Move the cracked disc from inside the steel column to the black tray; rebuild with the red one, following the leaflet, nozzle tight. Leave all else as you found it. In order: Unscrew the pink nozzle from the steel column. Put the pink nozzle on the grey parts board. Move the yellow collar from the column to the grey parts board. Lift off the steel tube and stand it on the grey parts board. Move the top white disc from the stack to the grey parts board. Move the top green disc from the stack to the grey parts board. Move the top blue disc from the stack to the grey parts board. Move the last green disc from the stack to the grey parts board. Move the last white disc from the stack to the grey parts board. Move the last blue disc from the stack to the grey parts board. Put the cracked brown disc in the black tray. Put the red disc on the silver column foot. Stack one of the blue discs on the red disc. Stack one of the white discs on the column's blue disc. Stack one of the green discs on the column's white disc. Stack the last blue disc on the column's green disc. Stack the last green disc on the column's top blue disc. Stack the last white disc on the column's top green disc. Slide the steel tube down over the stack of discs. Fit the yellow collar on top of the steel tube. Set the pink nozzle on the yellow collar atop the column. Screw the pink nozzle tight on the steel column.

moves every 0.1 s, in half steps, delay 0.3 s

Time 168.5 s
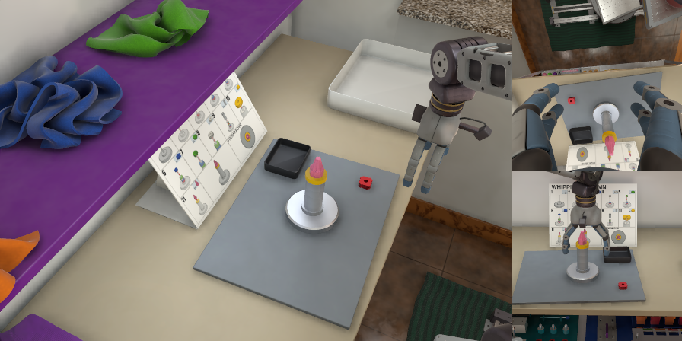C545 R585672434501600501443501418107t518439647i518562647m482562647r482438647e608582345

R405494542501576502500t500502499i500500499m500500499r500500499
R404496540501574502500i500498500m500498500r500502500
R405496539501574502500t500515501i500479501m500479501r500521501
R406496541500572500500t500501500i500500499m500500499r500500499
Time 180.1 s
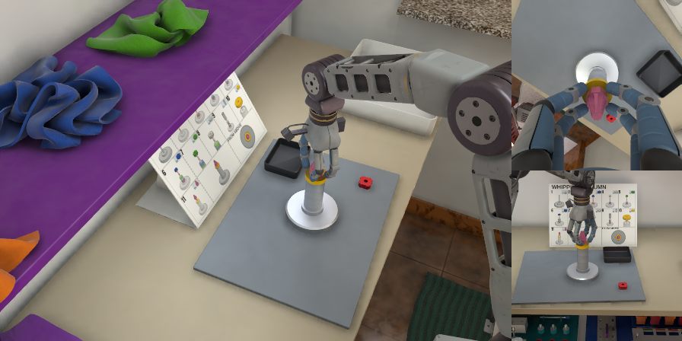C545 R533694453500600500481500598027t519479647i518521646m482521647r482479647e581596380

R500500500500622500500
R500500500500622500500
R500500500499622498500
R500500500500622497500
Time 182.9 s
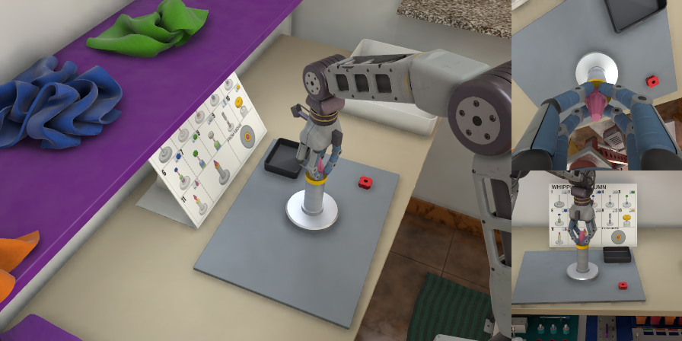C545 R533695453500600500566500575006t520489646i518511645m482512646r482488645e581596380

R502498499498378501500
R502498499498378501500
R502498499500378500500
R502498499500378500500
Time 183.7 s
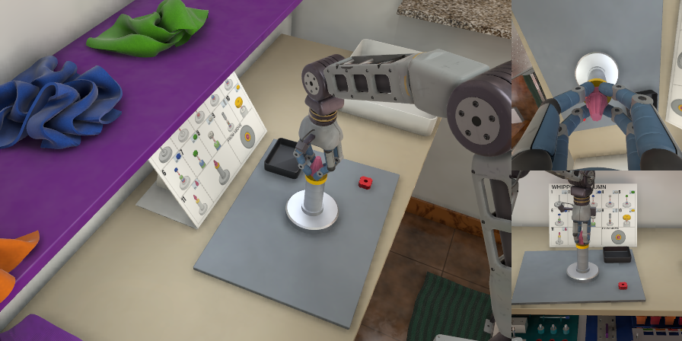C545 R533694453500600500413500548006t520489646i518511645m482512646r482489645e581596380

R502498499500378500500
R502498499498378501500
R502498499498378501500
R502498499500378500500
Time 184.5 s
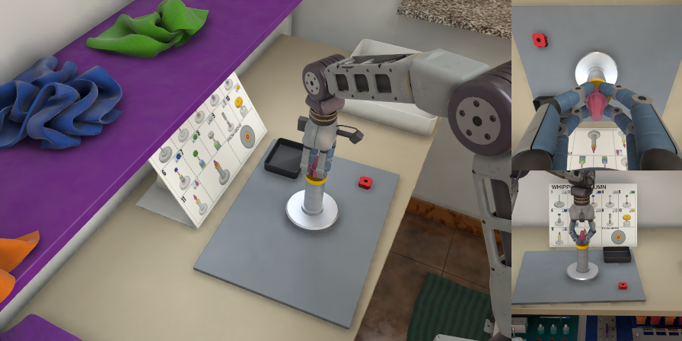C545 R533694453500600500471500404005t520489646i518511645m482512646r482489645e581596380

hold
R500498500500494500500t499507497i500492497m500487495r500510496
Rt499505498i500494498m500489496r500508497
hold
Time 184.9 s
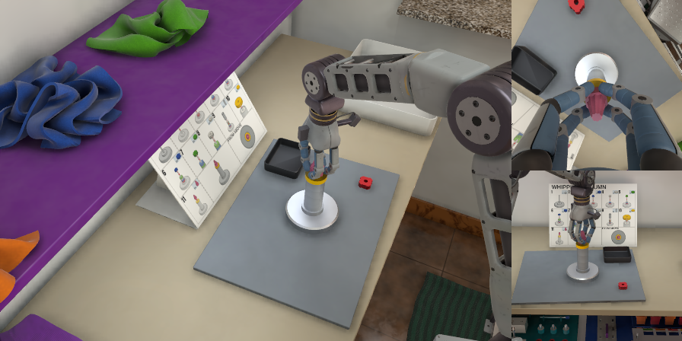C545 R533694453500600500536500407005t520489646i518511645m482512646r482489645e581596380

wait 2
R500500500500504500500t499504498i500495498m500491496r500507497
R500500500500506500500t499498499i500501500m500498498r500500499
R500498500500508500500t499492500i500508501m500506499r500493500
R500498500500506500500t499491501i500510502m500509501r500490501
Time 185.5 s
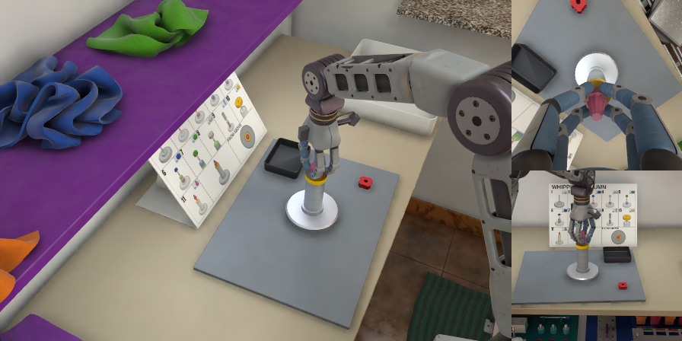C545 R533694453500600500537500407006t520489646i518511645m482512646r482488646e581596380

R500498500500506500500t499491501i500510502m500509501r500490501
R500500500500514500500t499496501i500505501m500505501r500494501
R500502500500554500500t500499500r500498500
R500502500500596500500
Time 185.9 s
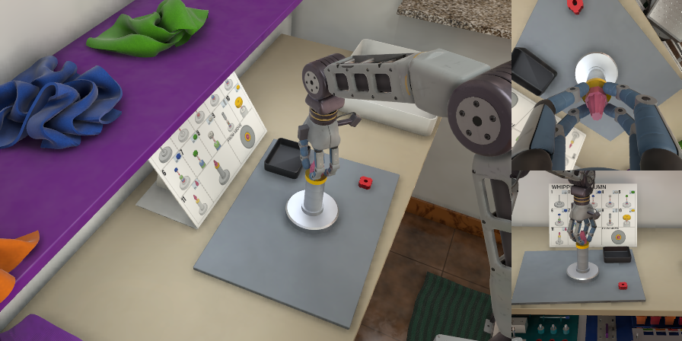C545 R533694453500600500532500405022t519480646i518519646m482519646r482481646e581596380

R500500500502618499500r500501500
R500500500500622497500
R500500500499622498500
R500500500500622500500
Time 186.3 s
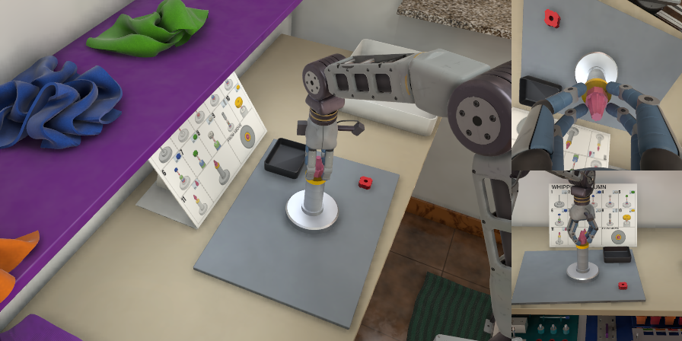C545 R533694453500600500484500401028t519478646i518522647m482522647r482478646e581596380

R500498500500622500500
R500500500500622500500
R501500502502622499500
R500500500500622497500
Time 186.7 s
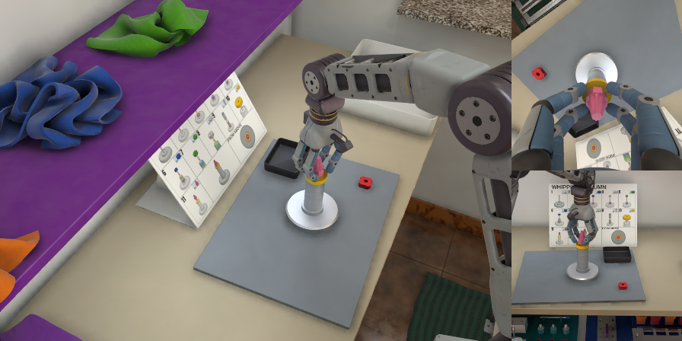C545 R533694453500600500413500450028t519478646i518522647m482522647r482479646e581596380

R500500500499622498500
R500502500500622500500
R500500500502622499500
R500500500502622499500
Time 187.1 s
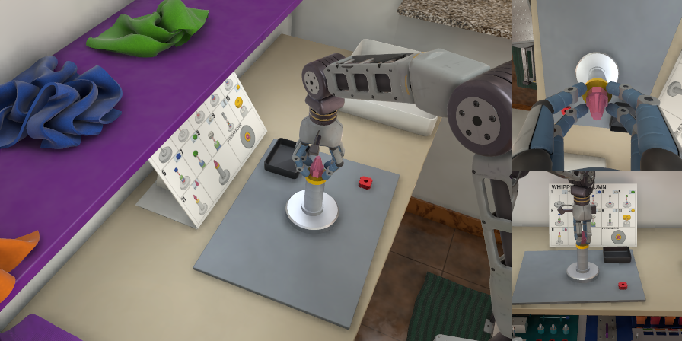C545 R533694453500600500407500536028t519478646i518522647m482522647r482479646e581596380

R500500500500622500500
R500500500500622500500
R500500500500622500500
R500500500502622499500
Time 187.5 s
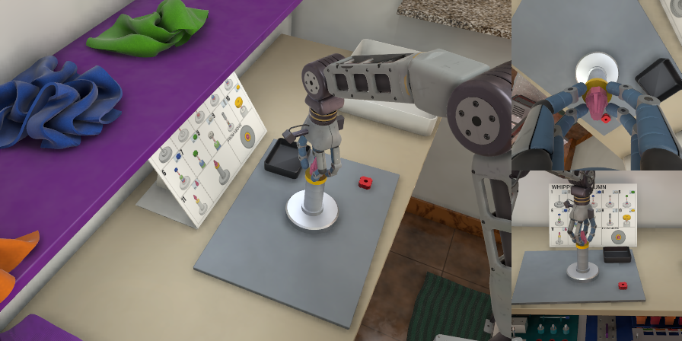C545 R533694453500600500470500595028t519478646i518522647m482522647r482479646e581596380

R502500499502624499500
R500500500500624500500
R500498500500622500500
R500500500499622498500
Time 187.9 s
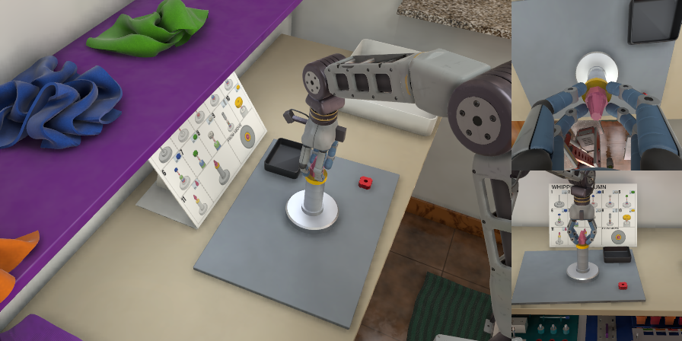C545 R533694453500600500546500589028t519478646i518522647m482522647r482479646e581596380

R500500500500622497500
R500500500500622497500
R500500500502622499500
R500500500500614500500
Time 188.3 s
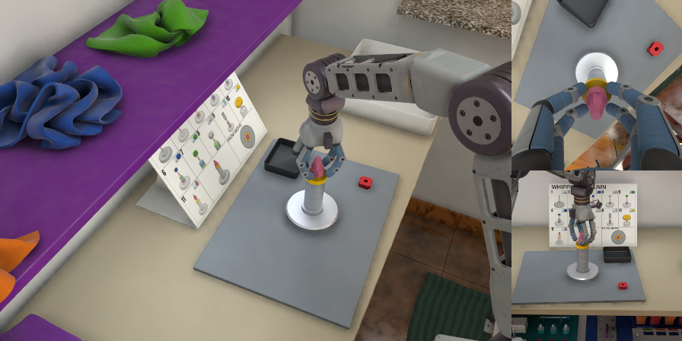C545 R533694453500600500600500509028t519478646i518522647m482522647r482479646e581596380

R500500500500572500500
R500500500500528500500
hold
hold
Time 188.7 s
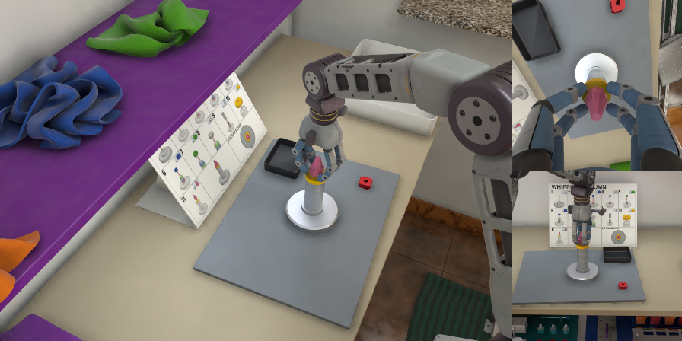C545 R533694453500600500574500432028t519478646i518522647m482522647r482479646e581596380

R500500500500496500500t500501500i500497500m500498500r500501500
R500500500500494500500t500505500i500494500m500495500r500505500
R500500500500492500500t500505500m500495500
R500500500500492500500t500505500i500494500m500495500r500505500
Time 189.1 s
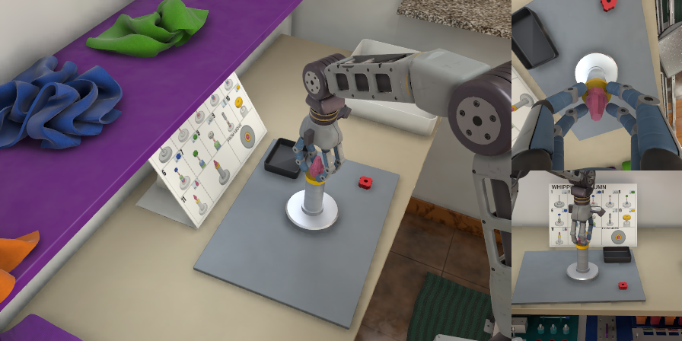C545 R533694453500600500570500429027t519478646i518522647m482522647r482479646e581596380

R500500500500494500500t500505500i500495500m500495500r500505500
R500500500500486500500t500505500m500495500r500505500
R500500500500446500500t500502499i500495498m500496498r500504498
R500500500500404500500t500505497i500489495m500491495r500510495
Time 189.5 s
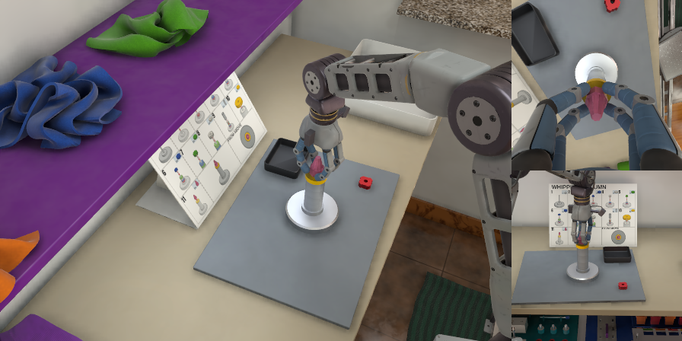C545 R533694453500600500574500432015t519484646i518515647m482516647r482483647e581596380

R500500500500382500500t500511495i500481492m500483492r500518492
R500498500500378503500
R500498500500378503500
R500498500500378500500
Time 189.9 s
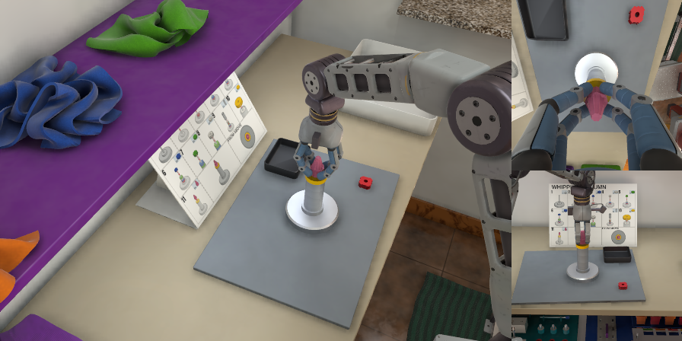C545 R533694453500600500597500474008t519488645i518511646m482512645r482487645e581596380

R499498498500378500500
R499498498498378501500
R500498500498378501500
R500498500498378501500
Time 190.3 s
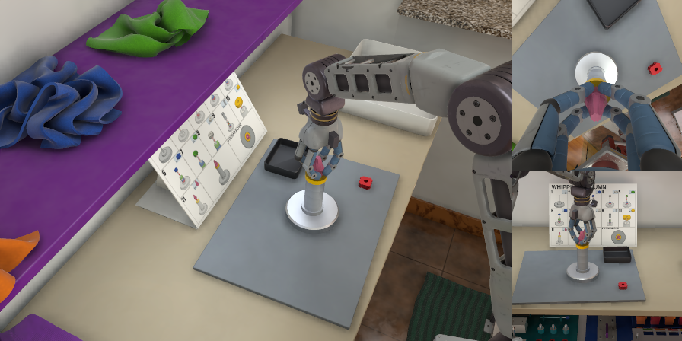C545 R533694453500600500581499559004t519490645i518510646m482510645r482489645e581596380

R502498499498376501500
R500498497500376500500
R500498497500378500500
R502498499498378501500
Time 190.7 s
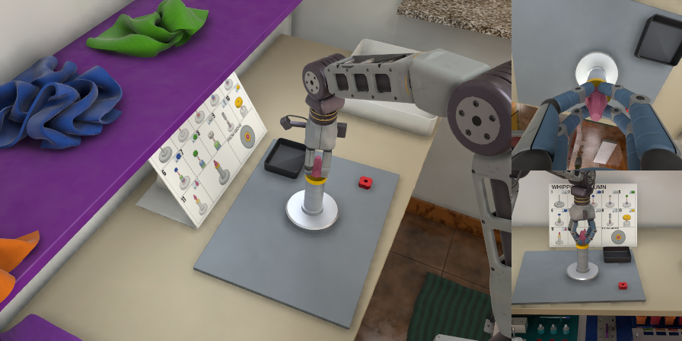C545 R533694453500600500505500600004t519490645i518510646m482510645r482489645e581596380

R502498499498378501500
R502498499500378500500
R502498499500378500500
R502498499498378501500
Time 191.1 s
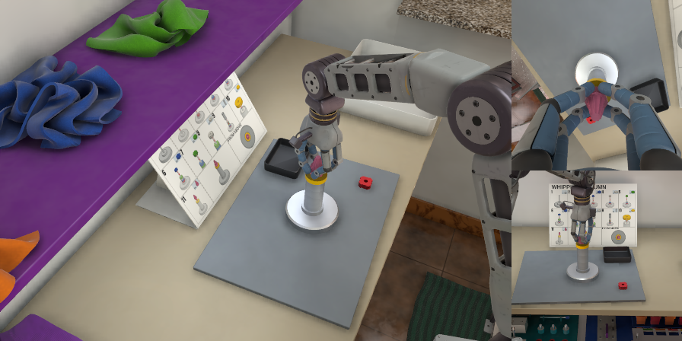C545 R533694453500600500425500566004t519490645i518510646m482510645r482489645e581596380

R502498499498378501500
R502498499500376500500
R502498499500376500500
R502498499500378500500
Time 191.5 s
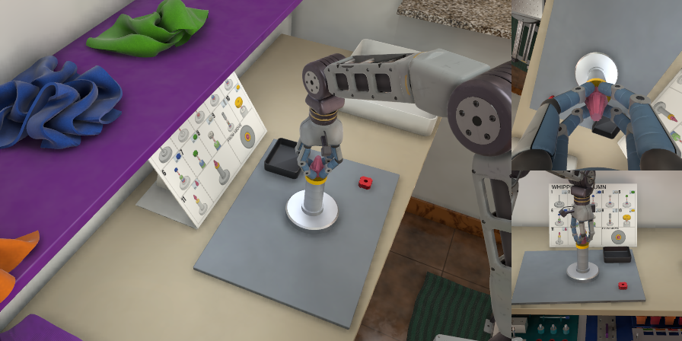C545 R533694453499600500401499484004t519490645i518510646m482510645r482489645e581596380

R503498500500378500500
R503498500500378500500
R501498502500378500500
R501498502500386500500
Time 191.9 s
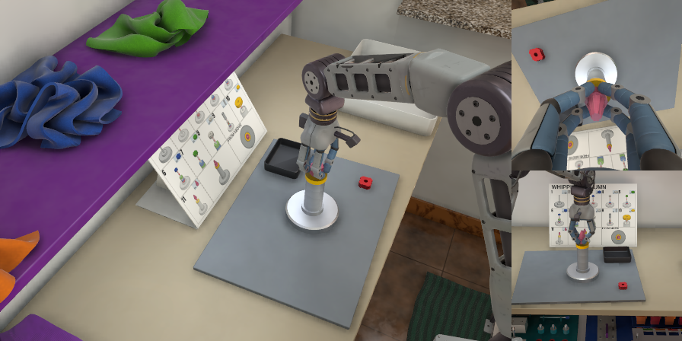C545 R533694453500600500451500413004t519490645i518510646m482510645r482489645e581596380

R501498502500426500500
hold
hold
R500498500501500502500
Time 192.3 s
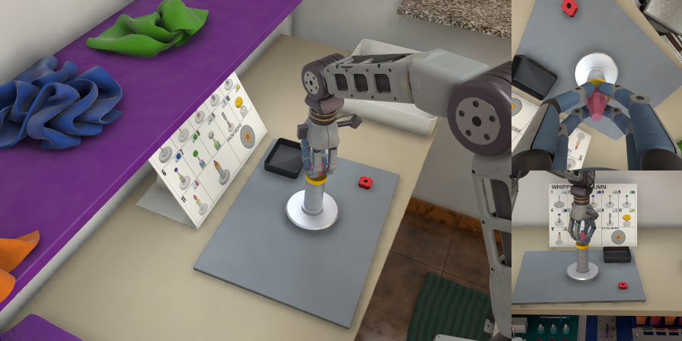C545 R533694453501600500532500405004t519490645i518510646m482510645r482489645e581596380

hold
hold
hold
hold
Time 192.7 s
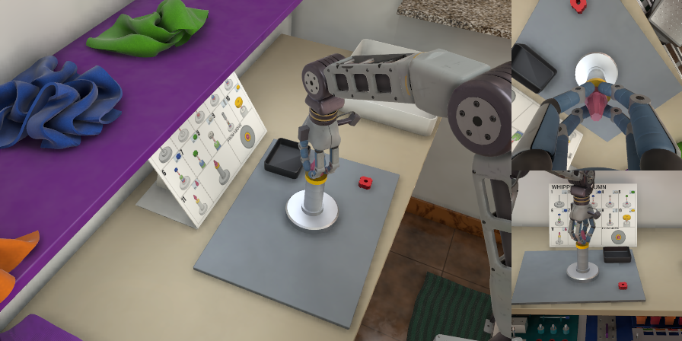C545 R533694453500600500537500407004t519490645i518510646m482510645r482489645e581596380

hold
R501496502
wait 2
R500496500500502500500t499506497i500487494m500488495r500512495
R500496500500506500500t499499500i500497498m500497499r500503499
R501496502500508500500t499492501i500508500m500507501r500493501
R501498502500508500500t499490501i500511500m500511501r500490501
R500498500500506500500t499490501i500512501m500511501r500489501
R500500500500514500500i500509501m500510501r500491501
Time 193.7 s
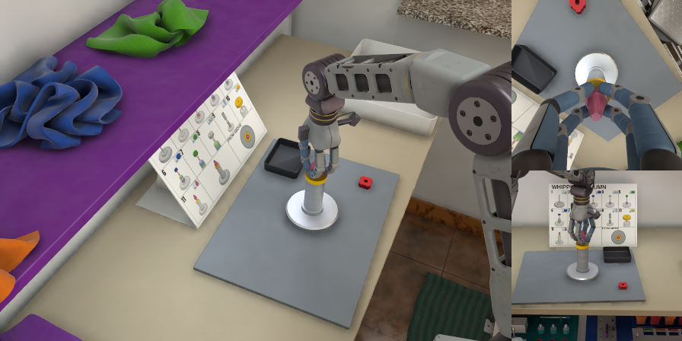C545 R533694453500600500535500406005t519489645i518510646m482511645r482489645e581596380

R500500500500554500500t500498500i500503500m500503500r500497500
R500500500499596498500
R500500500499616498500t500501500i500499500m500498500r500502500
R500502500500622500500
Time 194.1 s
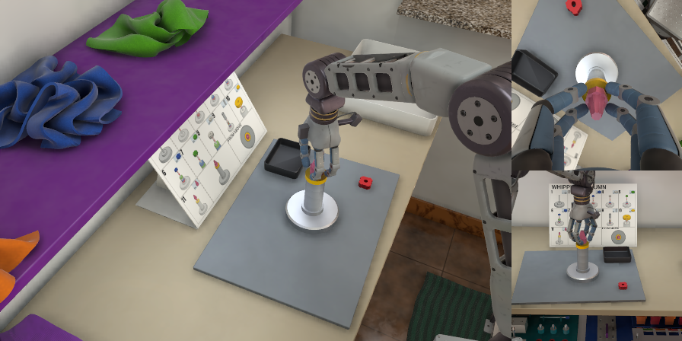C545 R533693453500600500528500404028t518478646i518522646m482522647r482478646e581596380

R500500500502622499500
R500500500502622499500i500499500
R500500500500622500500
R500500500500622500500
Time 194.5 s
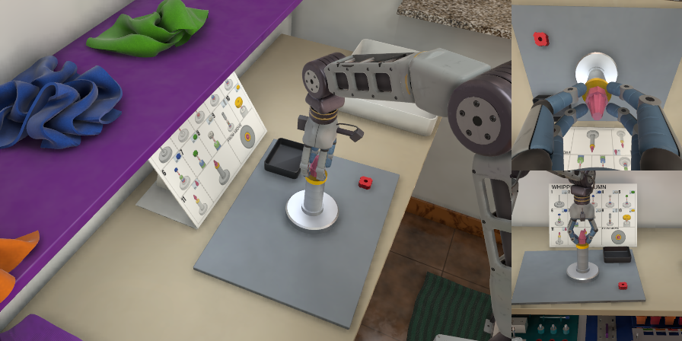C545 R533694453500600500453500412028t518478646i518522646m482522647r482478646e581596380

R500500500499622498500
R500500500499622498500
R500500500500622500500
R500500500502622499500
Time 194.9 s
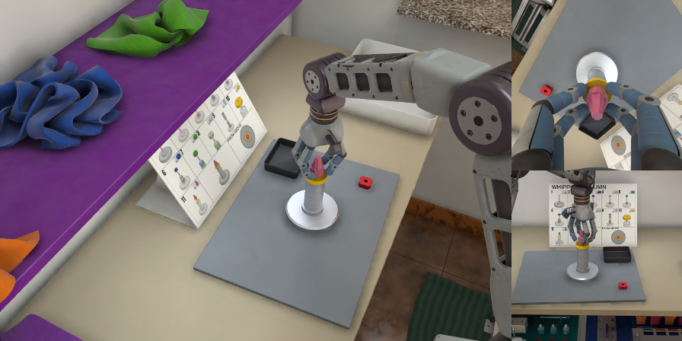C545 R533694453500600500402500481027t518479646i518522646m482522647r482479646e581596380

R500500500502622499500
R500500500500622500500
R500500500500624500500
R500500500500624500500
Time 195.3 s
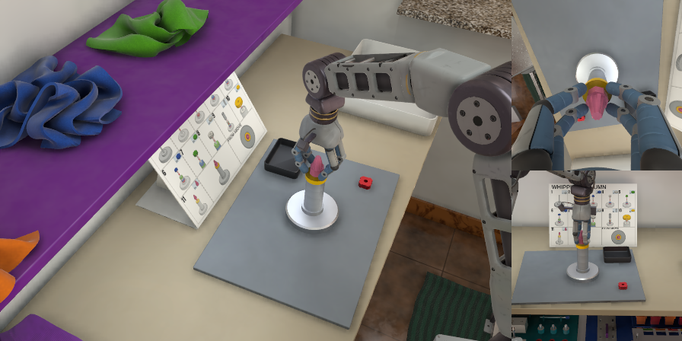C545 R533694453500600500424500565027t518479646i518521646m482522647r482479646e581596380

R500500500502622499500
R500500500500622497500
R500500500499622498500
R500500500500622500500
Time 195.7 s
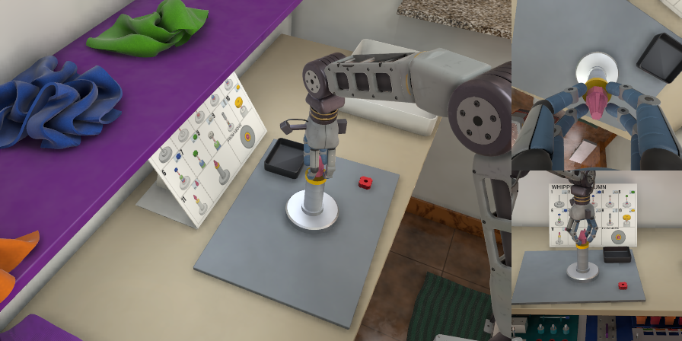C545 R533694453500600500503500600027t518479646i518521646m482522647r482479646e581596380

R500498500502622499500
R500500500502622499500
R500500500502622499500
R500500500500622500500
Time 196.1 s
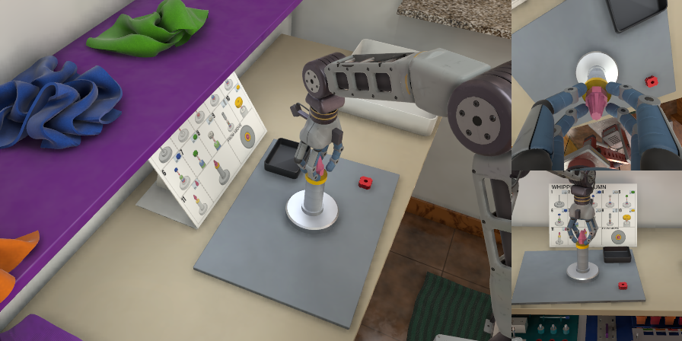C545 R533694453500600500580500560027t518479646i518521646m482522647r482479646e581596380

R500500500500622500500
R500500500500614500500
R500500500499572498500
R500500500499528498500
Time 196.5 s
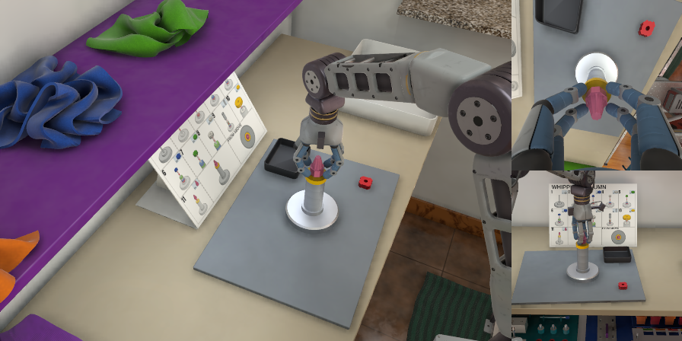C545 R533693453500600500597500476027t518479646i518521646m482522647r482479646e581596380

hold
hold
hold
hold
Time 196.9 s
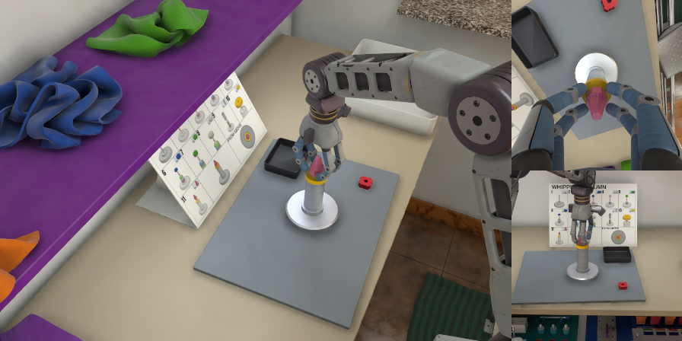C545 R533694453500600500570500429027t518479646i518521646m482522647r482479646e581596380

hold
R500502500
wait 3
R500500500500498500500t500503500i500497500m500497500r500503500
R500500500500494500500t500506500i500494500m500495500r500505500
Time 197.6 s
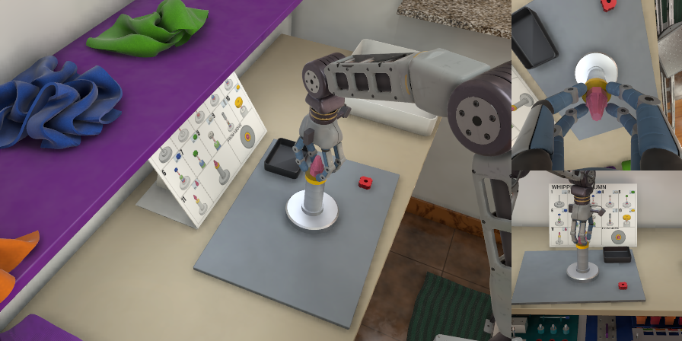C545 R533694453500600500570500429027t518479646i518521646m482522647r482479646e581596380

R500500500500492500500t500504500i500496500m500495500
R500500500500492500500t500504500i500496500m500495500r500505500
R500500500500494500500t500504500i500496500m500495500r500505500
R500500500500486500500t500504500i500496500m500496500
R500500500501446502500t500501500i500497499m500497499r500504499
